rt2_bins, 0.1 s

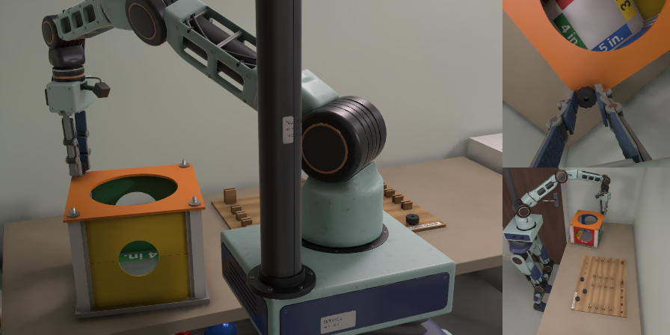R 606 327 237, 0 0 -100, -86 50 0, 30. Base. Camera -793 415 696, 89 -30 -33, -33 -94 -2

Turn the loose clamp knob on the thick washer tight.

0 128 128 128 128 128 128 174 128 128 128
